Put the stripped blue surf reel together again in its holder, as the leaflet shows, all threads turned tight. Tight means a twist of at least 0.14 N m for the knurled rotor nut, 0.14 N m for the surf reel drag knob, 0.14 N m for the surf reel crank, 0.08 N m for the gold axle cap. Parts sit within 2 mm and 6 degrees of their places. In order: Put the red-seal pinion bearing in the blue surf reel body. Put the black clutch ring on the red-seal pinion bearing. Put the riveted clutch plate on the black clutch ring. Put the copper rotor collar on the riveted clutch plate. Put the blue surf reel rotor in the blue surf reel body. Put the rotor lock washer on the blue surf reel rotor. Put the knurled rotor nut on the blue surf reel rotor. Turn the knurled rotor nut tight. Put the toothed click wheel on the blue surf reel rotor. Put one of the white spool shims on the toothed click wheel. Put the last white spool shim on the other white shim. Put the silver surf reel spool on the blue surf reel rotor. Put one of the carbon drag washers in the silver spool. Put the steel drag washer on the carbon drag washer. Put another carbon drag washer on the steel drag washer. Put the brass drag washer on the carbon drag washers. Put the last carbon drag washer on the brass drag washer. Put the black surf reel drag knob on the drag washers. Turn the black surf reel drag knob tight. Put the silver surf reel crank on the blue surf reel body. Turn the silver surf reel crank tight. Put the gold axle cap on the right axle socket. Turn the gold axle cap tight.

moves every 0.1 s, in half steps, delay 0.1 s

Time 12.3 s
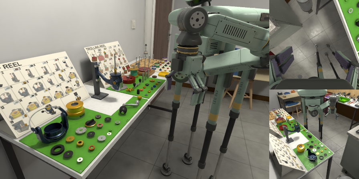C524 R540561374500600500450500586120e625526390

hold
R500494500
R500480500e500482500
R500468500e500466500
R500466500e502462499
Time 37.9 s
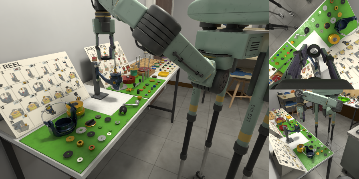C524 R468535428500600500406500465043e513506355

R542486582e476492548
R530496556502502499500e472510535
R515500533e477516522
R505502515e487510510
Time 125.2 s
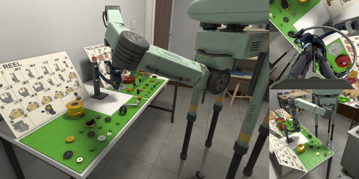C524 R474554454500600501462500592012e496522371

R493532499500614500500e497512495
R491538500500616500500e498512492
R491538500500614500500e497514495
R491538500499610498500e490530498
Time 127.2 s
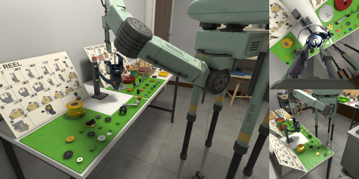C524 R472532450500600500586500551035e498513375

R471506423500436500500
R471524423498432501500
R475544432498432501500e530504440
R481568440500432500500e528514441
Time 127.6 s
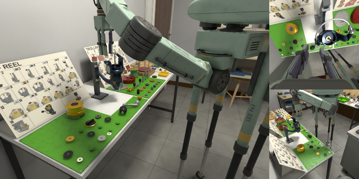C524 R466534435500600500556500583035e504512363

R484588446500432500500e525524440
R487600453500434500500
R490610459500432500500
R490612460500434500500
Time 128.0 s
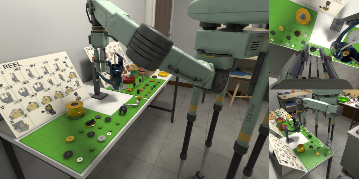C524 R463552423500600500508500600035e509517350

R490612459500434500500
R488612459500436500500
R487608462500440500500
R485596467500458500500
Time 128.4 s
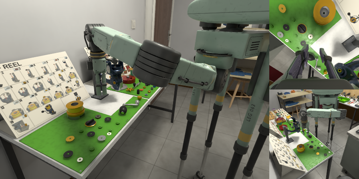C524 R460576414500600500460500592035e512525341

R484582474501476502500
R485556483
R490532492
R494516496500500500500
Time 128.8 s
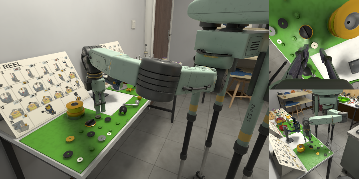C524 R457594409500600500441500580035e513532338

R497508497
hold
hold
R500500500
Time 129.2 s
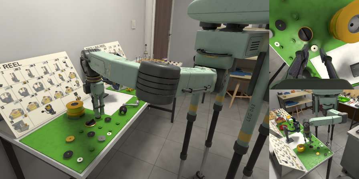C524 R456596408500600500441500580035e513534337

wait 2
R499512503
R500524504
R500528504
R500522500
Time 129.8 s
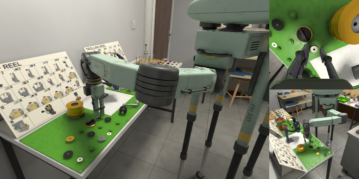C524 R456600408500600500441500580035e512535338

R500512500
hold
R500502500
R500502500500500500486
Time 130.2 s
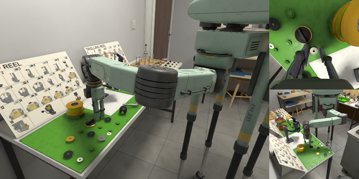C524 R456602409500600500441500580035e512536338

R500500500
hold
hold
hold
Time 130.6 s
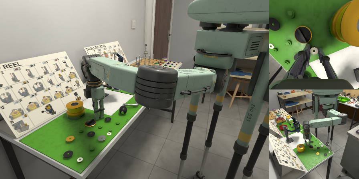C524 R456602409500600500441500580025e512536338

hold
hold
hold
R500486500
R500468500500498500500
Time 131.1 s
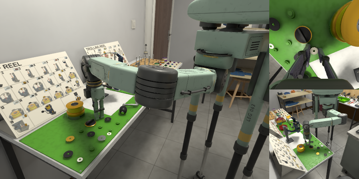C524 R456602408500600500441500580024e512536338

R501442502500496500500
R503422505500490500500
R509406516500470500500
R515398528500452500500
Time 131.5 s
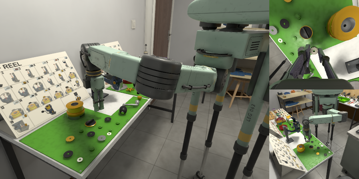C524 R456588409500600500435500576024e513531338

R519396537499440498500
R520394539499434498500e496454530
R520390539500432500500e497456532
R522388538500430500500e494460536
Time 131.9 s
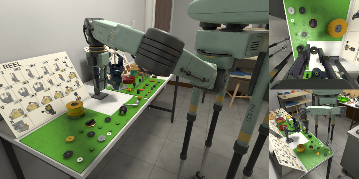C524 R461565417500600500408500540024e514518344

R523388540500432500500e497452541
R523396545500434500500e491460544
R530404556500440500500e484468551
R537422566499450498500e479474556
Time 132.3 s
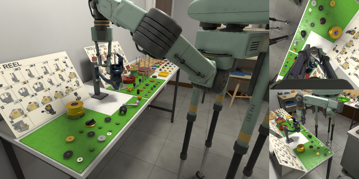C524 R466541427499600500400499490024e513508352

R542448577499464498500e482476557
R541472578500480500500e473496552
R530490555500492500500e475508536
R517498532502498499500
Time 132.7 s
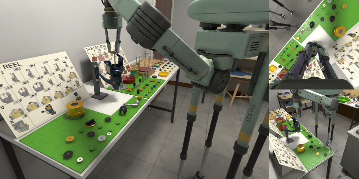C524 R475531442499600500405499468024e508504364

R509502516
R504502509
hold
hold
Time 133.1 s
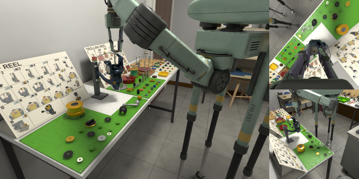C524 R477531446500600500405500468024e506504367

hold
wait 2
R497502512
R492502526
R485506540
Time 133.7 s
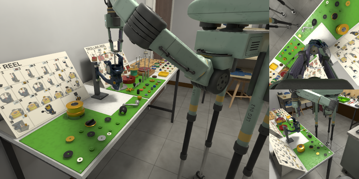C524 R476531446500600500405500468024e506504368

R484510542
R489518529
R496526511
R499544503
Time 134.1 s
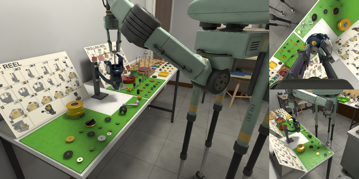C524 R474533454500600500405500468024e503504375

R500558500
R500564500
R500564500
R500546500
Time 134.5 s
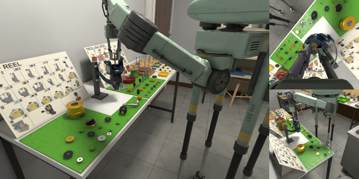C524 R473545454500600500405500468024e501509372

R500526500
R502512499
hold
R500500500
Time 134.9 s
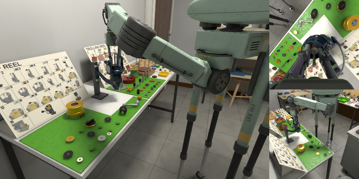C524 R474552454500600500405500468024e500512371

hold
R500500500500500500510
R500500500500500500506
hold
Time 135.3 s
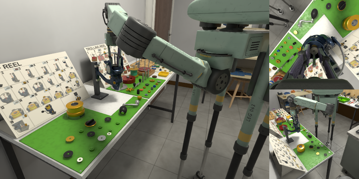C524 R473552454500600500405500468027e500512371

hold
hold
R501490502
R501474502
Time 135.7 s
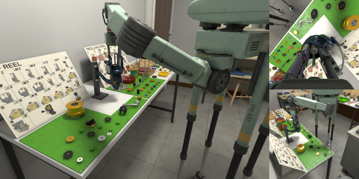C524 R473551454500600500405500468030e500512371

R500446500
R499426498500500500495
R500426496
R499438489
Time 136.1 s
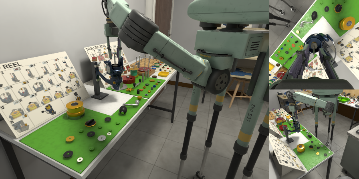C524 R473539454500600500405500468028e502508373

R495462465
R489484439
R484500413
R483506396
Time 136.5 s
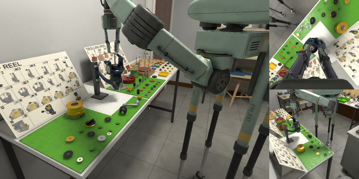C524 R472532445500600501405500468026e505505370

R483518391
R483532396
R480548399
R482558403
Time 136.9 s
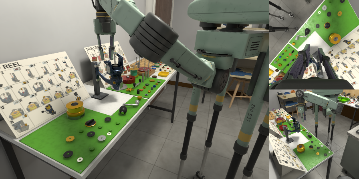C524 R468537421500600501405500468026e511511353

R483562406498500501500
R482564405e548524438
R482564405e549522444
R482562405e543534449
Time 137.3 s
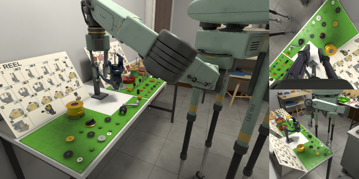C524 R464551401500600500405500468026e519519338

R482564405e548520456
R481562407e549510462
R483562406
R482564405
